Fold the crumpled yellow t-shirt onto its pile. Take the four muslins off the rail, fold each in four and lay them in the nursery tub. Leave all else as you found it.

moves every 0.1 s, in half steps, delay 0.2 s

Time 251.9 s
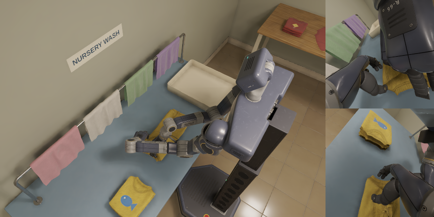C552 R499839424513599510423516439058t515510624i524583625m506583625r490540566l479540559e583790465 L474839443506599516466517407052t515487625i524420625m506420625r490460566l478461559e534791406

R504528503 L504528501
R504530501 L502530500
R502532500 L502532500
R502524500 L502524500
R502510500 L502510498
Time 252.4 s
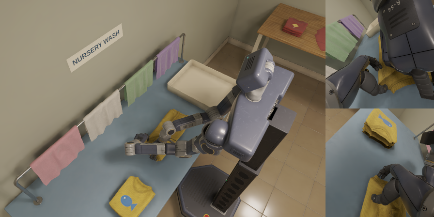C552 R499847424512599510424516438058t515510624i524583625m506583625r490540566l479540559e584790465 L474847443506599516465517408052t515487625i524420625m506420625r490460566l478461559e533790405

hold
L504500501
Rm500501501
Rt500506500i500495500m500496500 Lt500494500i500505500m500505500
hold
Rt500505500i500495500m500495500 Li500505500m500505500
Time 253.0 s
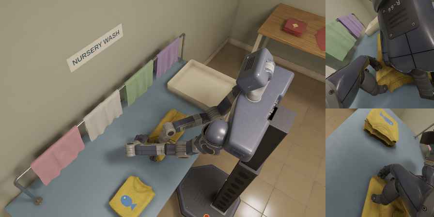C552 R499849424512599510423515438055t515511624i524582625m506582625r490540566l479540559e584790465 L474849443506599516465517408050t515486625i524421625m506421625r490460566l478461559e532790405

Rt500504500i500495500m500496500 Lt500496500i500505500m500505500
Rt500504500i500495500m500496500 Lt500496500i500505500m500505500
Ri500495500m500496500 Lt500496500i500505500m500505500
Rt500503500i500495500m500496500 Lt500495500i500505500m500505500
Rt500503500i500495500m500496500 Lt500495500i500506500m500505500
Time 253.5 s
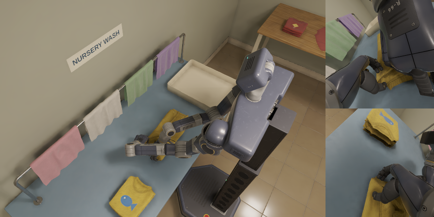C552 R499849424512599510423516438040t515519624i524573625m506575625r490540566l479540559e584790465 L474849443506599516465517408034t515478625i524430625m506430625r490460566l478461559e532790405

Rt500504500i500495500m500496500 Lt500495500i500506500m500505500
Ri500495500m500496500 Lt500495500i500506500m500505500
Rt500504500i500495500m500496500 Lt500495500i500506500m500505500
Rt500504500i500495500m500496500 Lt500495500i500506500m500505500
Ri500495500m500496500 Lt500494500i500506500m500505500
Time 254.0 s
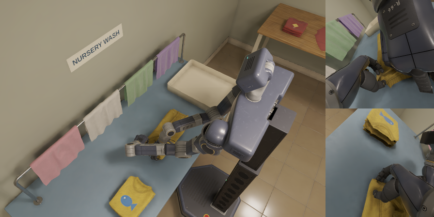C552 R499849424512599510423516438028t516523624i524566626m506568625r490540566l479540559e584790465 L474849443506599516465517408018t515471625i524439626m506438625r490460566l478461559e532790405

Rt499504500i500494500m500496500 Lt500494500i500506500m500505500
Rt499504500i500494500m500496501 Lt500494500i500506500m500505500
Rt500504500i500494499m500496500 Lt500494500i499507500m500505500
Rt500504500i500494500m500495500 Lt500494500i499507499m500505500
Rt500504500i500495500m500495500 Lt500494500m500506500
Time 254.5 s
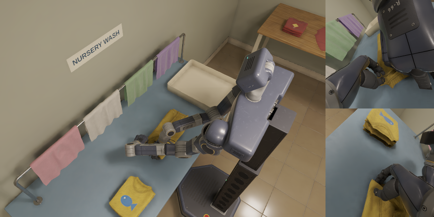C552 R499849424512599510423516438015t515529624i524557625m506562625r490540566l479540559e584790465 L474849443506599516465517408001t515463625i524447626m506445626r490460566l478461559e532790405

Rt500504500i500495500m500495500 Lt500492499m500506499
Rt500505500i500494499m500495500 Li500504499m500506499
Rt500505500i500494499m500495500 Lt501489496i499505498m499505497r500500499
Rt500505500m500495500 Lt501482493i497509496m499508495r500500497l501499498
Rt500506500m500495500 Lt502476491i496510496m498511494
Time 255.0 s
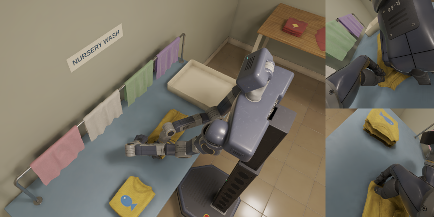C552 R499849424512599510423516438002t515535625i525550626m506554625r490540566l479540559e584790465 L474849443506599516465517408000t515462626i525451625m507449627r490460566l478461559e532790405

Rt500507499m500494499 Lr500500497l501499497
Rt500505499i499497499m500498499 Lr500500497
Rt501512496i497494498m500495497r500500499 Lr500500497l500500498
Rt501519493i496491496m499492495r500500497l500500497 Lr500500497l500500498
Rt502522492i496489496m499490495 Lr500500497l500500498
Rm499490495r500500497 Ll500499498
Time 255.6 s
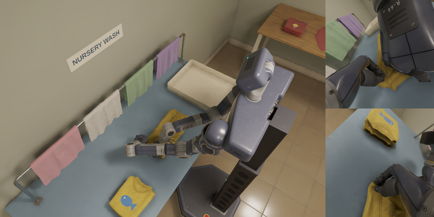C552 R499849424512599510423516438000t515536625i524549625m506552626r490540565l479540559e584790465 L474849443506599516465517408000t513461626i524454624m504449626r490460561l479460555e532790405

R502500500r500500497l501501498 L502500500r500499497l500499498
Rl501501498 Ll500499498
Rr500500497l500501498
R504500501l500500498 L502500500r500499499l500499499
Rr500501497l500500498
R502502500l500501498 Lr499498499
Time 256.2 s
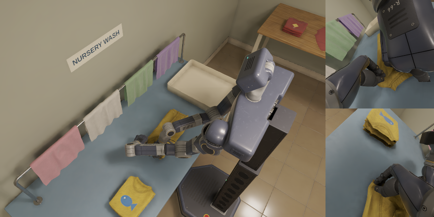C552 R499849424512599510423516438000t515536625i525549625m506551626r491540560l479541554e584790465 L474849443506599516465517408000t513461626i524454624m504449626r490459557l478459551e532790405

hold
Rr499501499l500501499 L502500500
hold
Rr499501499l500500499 L502500500
Rr500501499
R502502500
L504502501
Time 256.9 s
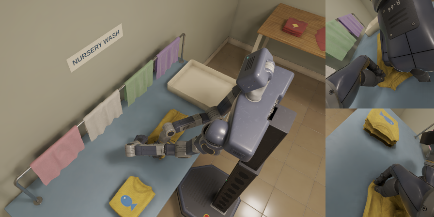C552 R499849424512599510423516438000t515536625i525549625m506551626r490542556l478542551e583790465 L474849443506599516465517408000t513461626i524454624m504449626r490457556l478458551e532790405

Rr500501500
R504502501
L502502500
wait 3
R507476507498500500500 L507476507
R512450514498500502500 L512450514498500502500
R515438520497500504500 L516438518
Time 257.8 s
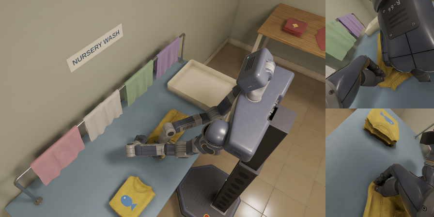C552 R500848424512599510423516438000t515536625i525549625m506551626r490543556l478542551e584791465 L475848443506599516465517408000t513461626i524454624m504449626r490457556l478458551e533791405

R519440521497500504500 L519440521496500501500
R519444525497500504500 L519444525496498501500
R520448527497500504500 L520448527496498501500
R524450532495502505500 L524450532494500501500e513496520
R527454536495502505500 L527452536494500501500
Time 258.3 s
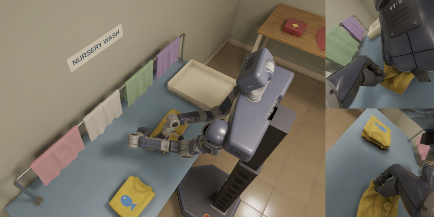C552 R504832430508599507423510437000t515536625i525549625m506551626r490543556l478542551e590794468 L479832449504599512466513407000t513460625i524454624m504449626r490457556l478458551e538792407

R529456538495500505500 L529454540494500501500
R531460539495500505500 L531458541492500503500
R533464541495500505500 L532462543492498503500
R532466543495500507500 L532466545494498503500
R534470547495502507500 L532470545494500503500
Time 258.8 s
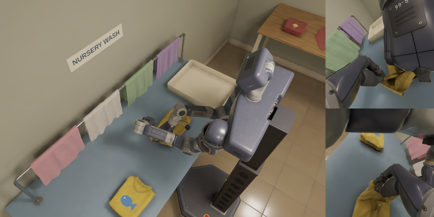C552 R511820441502600502422502438000t515536625i525549625m506551626r490543556l478542551e600797470 L487820460502600505466505406000t513460625i524453624m504449626r490457556l478458551e542791411

R536474547493502505500 L534474547492500503500
R536478547493500507500 L536478549492498503500
R536482549495500507500 L538480550492498503500
R538486550495500507500 L538484550492500503500
R538492550493500507500 L537490552492500503500
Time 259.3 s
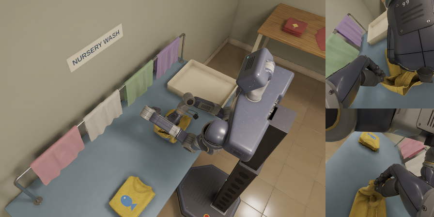C552 R520813454494600496421493439000t515536625i525548625m506550626r490543556l478542551e610799470 L496813473499600497467497406000t513460625i524453625m504449626r490457556l478458551e545789416

R537498552493502509500 L537496552492498503500
R537502552493502509500 L537500552492498503500e515486526
R540504550495500507500 L537504552492500503500
R538506550495500507500 L540506550491500505500
R536512549493502507500 L536510549491498505500
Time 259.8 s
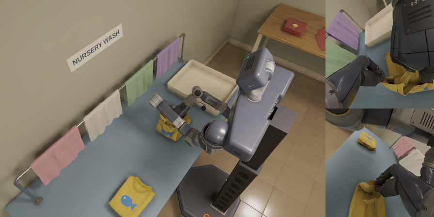C552 R530813469485598490422482440000t514536625i525548625m506550626r490543556l478542551e620799466 L505813488497599488468487406000t513460625i524453625m504449626r490457556l478458551e547786423

R536516547493502507500 L536514549492498503500
R534522545495500507500 L534522545492500503500
R534530543495500507500 L534528543494500503500
R532534543495500507500 L532532543494500503500
R531536539495500505500 L529534540494500503500
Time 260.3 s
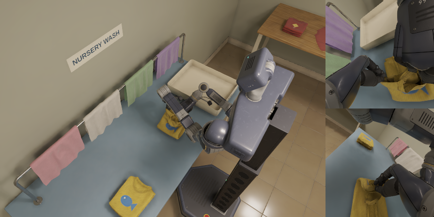C552 R540818482478596484423472442000t514537625i525548625m506550626r490543556l478542551e625799462 L515818501493597479469478408000t513460625i524453625m504449626r490457556l478458551e549781428

R527542536495502505500 L527538536495498503500
R526546534495502505500 L526544532495498503500
R522548527497500504500 L522548529496500501500
R519550523497500504500 L519550525498500502500
R515554520497500504500 L516554518498500502500
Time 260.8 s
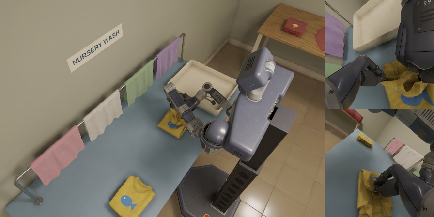C552 R547830492472594479424465444000t514537625i525548625m506550626r490543556l478542551e624799460 L522830512491596472470471409000t513460625i524453625m504449626r490457556l478458551e549776434

R512554516 L512552514498500502500
R507534507 L507532507
R502510498500500500500 L502510500
hold
hold
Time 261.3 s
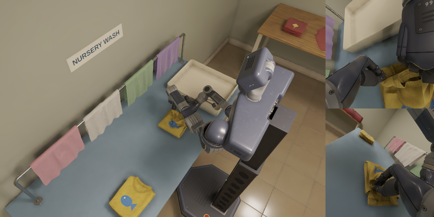C552 R549841496470593478425463445000t514537625i525548625m506550626r490543556l478542551e623799461 L524841515490595470471469410000t513460625i524453625m504449626r490457556l478458551e547772437

R500498498
hold
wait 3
R500498498t502518493i497494497m500494496l500500501 L502498498t503481493i498505497m501508495r500500501
R504498501t501506497i500505501m500504499r500498504l500500503 L502498502t502495497i500492502m502497498r500501502l500500502
R506498503t501492499i500517501m500515500r500497508l501498506 L501498504t502511499i501483501m502485499r500502505l501503505
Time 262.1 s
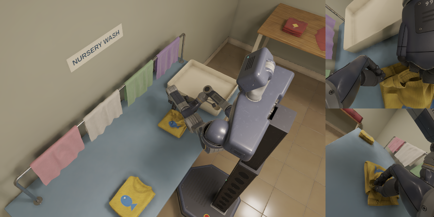C552 R549841496470593478425463445000t514537625i525548625m506550626r490543556l478542551e623799461 L524841515490595470471469410000t513460625i524453625m504449626r490457556l478458551e547773437

R504500503t501486500i500519501m500518500r500498505l501498507 L501498504t501516499i501479501m501482499r500502508l501503507
R504500503t500485501i500518500m500515500r500500503 L502498502t501517500i500482499m500485500
R506498503t500492500i499508499m500507500r500500502l500499503 L502498502t500509500i499490499m500493500r500500504l500500504
R506498503m500501500 L503498505t500503500r500500502
R504498503r500500502 L503498505
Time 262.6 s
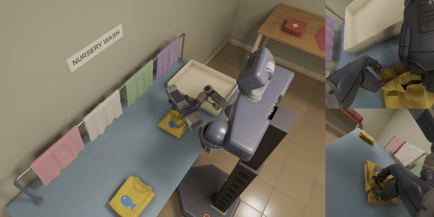C552 R550841497470593478425463445030t515525624i525569626m507570625r490541563l479540558e622799462 L525841517490595470471469410029t515475624i524431626m506430625r490460564l479461558e546770439

R504500501r500500502 L502498502
R504500501 L502498502m500501500
Li500501500
hold
hold
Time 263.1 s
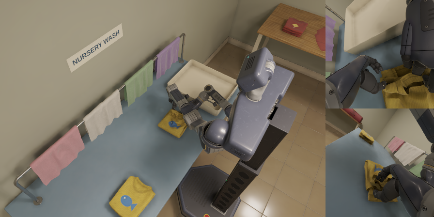C552 R551841498470593478425463445031t515523624i524570625m507570625r490540566l478539560e622799462 L525841519490595470471469410032t515477624i523430625m506430625r490460566l478461560e546768440

hold
hold
R501498496
L501498494
hold
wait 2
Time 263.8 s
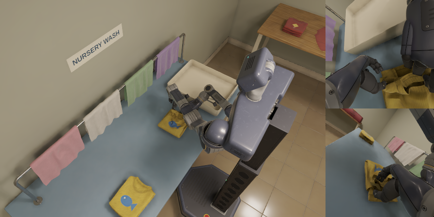C552 R551841498470593478425463445031t515523624i524570625m507570625r490540566l478539560e622799462 L525841518490595470471469410031t515477624i523431625m506430625r490460566l478461560e546769440

R510490503 L509490511
R517480508 L513480524
R518474515 L512472518502500500500
R516472516 L505468505504498499500
R514466518 L498462488508498497500
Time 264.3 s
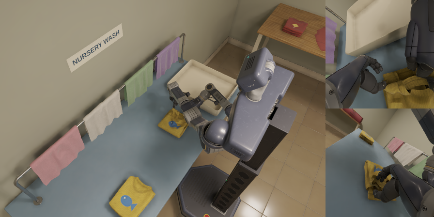C552 R554837500470593478425463445031t515523624i524570625m507570625r490540566l478539560e621799462 L527837522490595471471469409031t515477624i523431625m506430625r490460566l478461560e545765443

R513460522502500498500 L489454474513498496500
R511460524503500496500 L485452462515496494500e528552461
R507462525503500496500 L479452449517496494500
R499472520503500496500 L476464440517498494500
R492486513503498496500 L476482438517502494500
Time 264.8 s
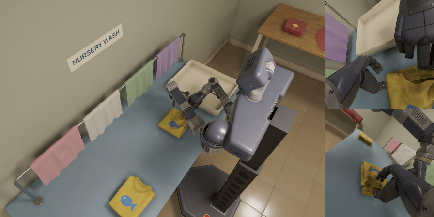C552 R557827507472594479424465445031t515523624i524570625m507570625r490540566l478539560e617799466 L524825516495598483473482405031t515477624i523431625m506430625r490460566l478461560e552778433

R489496509 L475496436517504494500
R485498506502498498500 L475500434517504494500
R483500506503496496500 L476502428517504494500
R481502507503496496500 L476506424517504494500
R479502509505498497500 L475508420517504492500
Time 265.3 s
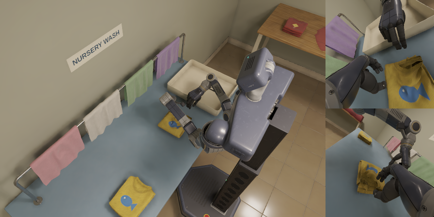C552 R554826511475595480425468442031t515523624i524570625m507570625r490540566l478539560e613799471 L518823499500600500469500405031t515477624i523431625m506430625r490460566l478461560e554790417

R477504509505498497500 L473512416517506492500
R475506507 L474516412517506494500
R471508506502498498500 L472520407515504494500
R477506505502498498500 L478516428513504496500
R490502501 L491508466506502497500
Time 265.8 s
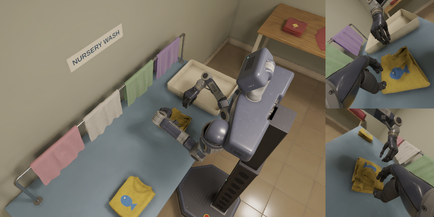C552 R547828513478596482425472440031t515523624i524570625m507570625r490540566l478539560e609798475 L511827476506598517466518408031t515477624i523431625m506430625r490460566l478461560e555797400

hold
hold
hold
hold
R500498498
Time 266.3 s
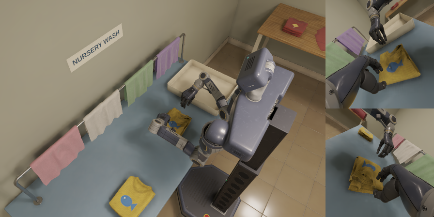C552 R546828514478596482425472440031t515523624i524570625m507570625r490540566l478539560e608798476 L509828472507598520465521409031t515477624i523431625m506430625r490460566l478461560e556797398

hold
L500500500
hold
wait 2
R495510495497498504500t500491500i500509500m500510500 L507508495508502497500t500509500i500491500m500491500
R489522492493496507500t500489500i500512500m500512500 L513520492515502494500t500510500i500489500m500489500
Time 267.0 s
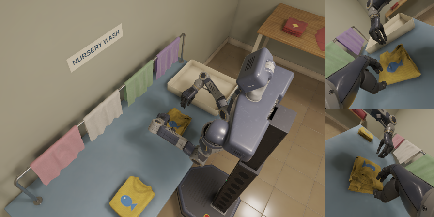C552 R546828514478596482425472440031t515523624i524570625m507570625r490540566l478539560e608798476 L509828472507598519465521409031t515477624i523431625m506430625r490460566l478461560e555797399

R489524492493496509500i500509500 L516526490517502492500
R491524493492496511500 L515524494519504493500
R491524493492496511500 L513524496519504493500
R493522493493498509500 L511526495519504493500
R495522493493498507500 L508524497517504494500
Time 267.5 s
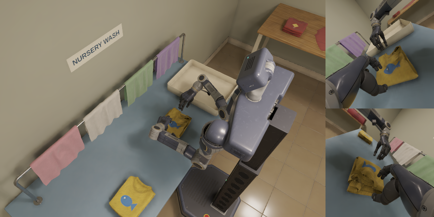C552 R543834512472593475430463439053t515513624i524581625m507582625r490540566l478539560e607798477 L513834472514593533464536414052t515486624i523420625m506420625r490460566l478461560e557798393

R495524493495498505500 L506522501513502496500
R497524494497498504500 L506522503
R497522492 L505522505
R497522492 L505522505
R497522494 L506522503e500498514
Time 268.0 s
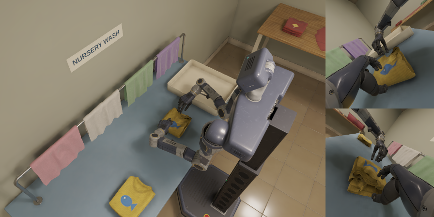C552 R541841510468590470433456440054t515513624i524581625m507582625r490540566l478539560e606797478 L515841472519588543465547419052t515486624i523420625m506420625r490460566l478461560e557798393

R499522494 L506522503
R499520496 L505520505
L502512502500500500500
R501502496
R501502496
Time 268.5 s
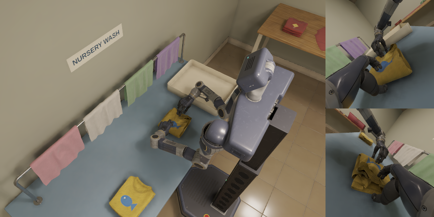C552 R540846509468590470433456440053t516513624i524581625m507582625r490540566l478539560e606797478 L516846474519588543465547419052t515486624i523420625m506420625r490460566l478461560e557798395

Rt499498501
Rt500504501i500496500m500496500 L502502498t500495500i500504500m500504500
R501504496t500505500i500495500m500495500 Li500505500
R499506496i500495500m500495500 L502502500t500495500m500504500
Rt500504500i500496500m500495500 L502502500t500496500i500504500m500504500
R499504496t500503500i500496500m500495500 L502502500t500497500i500504500m500504500
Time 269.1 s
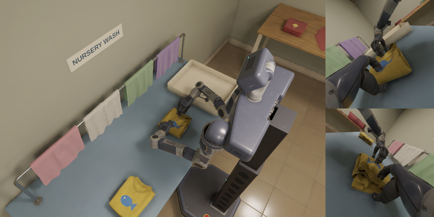C552 R540847509468590471433457440044t515518624i524577625m507578625r490540566l478539560e606797478 L516847474519588543464547419043t515482624i523424625m506423625r490460566l478461560e557798395

Rt500503500i500496500m500495500 L502502500t500497500i500504500m500504500
R501504496t500503500i500496500m500495500 L502502500t500497500i500504500m500504500
R501504496i500496500m500495500 L502502500t500497500i500504500m500504500
R499504496t500502501i500496500m500495500 L502502500t500497500i500504500m500504500
R499504496t500502501i500496500m500495500 L502502500t500497500i500504500m500504500
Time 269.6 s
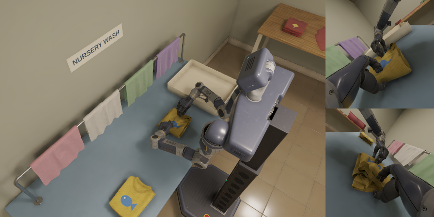C552 R539848509468590471433456440031t515524624i524571625m507570625r490540566l478539560e606797478 L516848474519588543464547419032t515476624i523430625m506429625r490460566l478461560e557798395

R499504496t499502500i500496500m500495500 L502502500t500497500i500504500m500504500
R501506494t499503500i500496500m500495500 L502502502t500497500i500504500m500504500
Rt499503500i500495500m500495500 L502504502t500497500i500504500m500504500
R499504496i500495500m500495500 L502504500t499497500i500504500m500504500
R499504496t500502501i500495500m500494500 Li500504500m500504500
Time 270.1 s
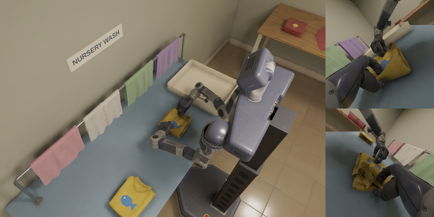C552 R539848508468590471433456440019t515530624i524565625m507562626r490540566l478539560e606797478 L516848475519588543464547419020t516471624i523436625m506436625r490460566l478461560e557798396

R499506494t500502501i500495500m500494500 L502504500t500498500i500504500m500504500
Rt500502501i500494500m500494500 L504504501t500498500i500505500m500505500
R501506496t500503500i500494499m500494499 L504504501t500498501i500505500m500505500
R501506496t500504500i500493499m500493499 L502504500i500505500m500505500
R501508494t500504500i499494500m500493499 L502504500t500498501i500506500m500505500
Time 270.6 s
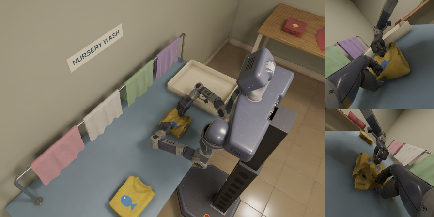C552 R539849508468590471433456440006t515535624i524558626m507554626r490540566l478539560e606797478 L517849475519588543464547419009t515466623i524442626m506442625r490460566l478461560e557798396

R499508494t500504500i499494500 L502506500t500497501i500506500m500506500
Rt500499500i499492499m499498499 Lt500496500i500507499m500506499
Rt500505499i499494498m499494498 Lt500501500i499509498m500507499
Rt501512496i498492497m498491496r500500498l500500498 L502506500t500495499i498507498m499505498
Rt502519494i497491496m498488494r500500497l501500497 Lt501488497i497509497m499507496r500500498l501500498
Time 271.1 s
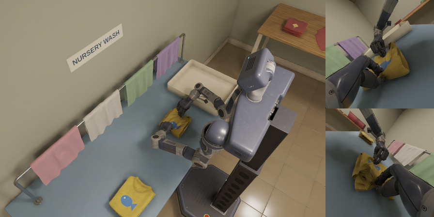C552 R538849508467590471434456440001t515536625i525553626m507552627r490540566l478539560e606797478 L517849475519588543464547419002t515463625i525446627m507446627r490460566l478461560e557798396

Rt502521493i497490496m498488494r500500497 Lt501481494i496510496m499510494r500500497
R503506496500500500500m499488494r500500497l501501497 L502502498t502479493i496512496m499511494l501500497
R504488499497500504500r500500497 L501486496504500499500i496513495r500500497
R504468501493500507500r500500497l500501498 L501468496508500497500r500500497l501500497
R504456501493500507500r500500497l500500498 L501456496508500497500r500500497
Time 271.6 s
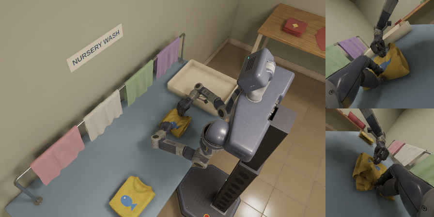C552 R538849507467590470434456440000t514541624i522544623m502549626r490540562l479540556e606798478 L517849475519588543465547419001t515463625i524447627m507447627r490460563l479461557e557798395

R504454501493500507500l500500498 L499454494509500495500m499512494r500500497l500500498
R504456501493500509500r500501497l500501498 L499456494509500495500r500499497l500500498
R504456503493500509500l500501498 L499456494508500497500l500499498
R504456503491500507500 L499458496508500497500r500499498l500499498
R504458503493500507500r499501499l500501499 L499458496509500495500r500499498
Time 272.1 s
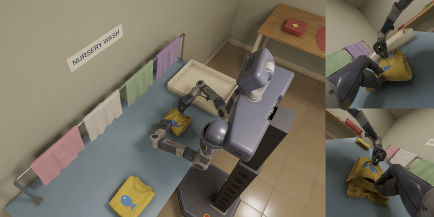C552 R539837508460585464437447443000t514541624i523545624m502548626r490541558l479541552e606798478 L516837475522584550466555423001t515462625i524447627m508447627r490460558l479461553e558798393

R504458503493500509500 L499458494509500495500l500499499
R504462501493500509500r499501499 L499460494508500497500r500499499l500499499
R502476500r500502499 L501476496r500498499l500499499
hold
hold
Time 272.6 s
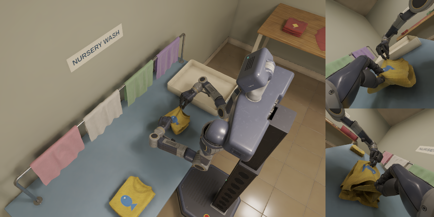C552 R539826509454579459442439447000t514541624i523545624m502548626r490542556l478542551e606797478 L516826474524579556468561428001t515462625i524447627m508447627r490458556l478459551e558799392

hold
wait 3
R502500500
hold
hold
R501500496 L500502498
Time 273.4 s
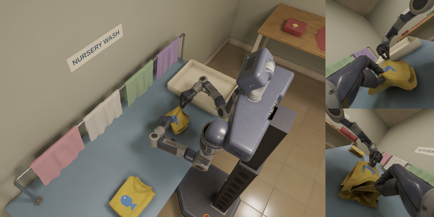C552 R539826509454579459442438447000t514541624i523545624m502548626r490543556l478542551e606797478 L516826474524579556468561428001t515462625i524447627m508447627r490457556l478458551e558799392

R497508494 L497510494
R493516489 L493520489
R491520489 L494526487498500500500
R493520489 L494526487
R493522491 L491526489498500502500
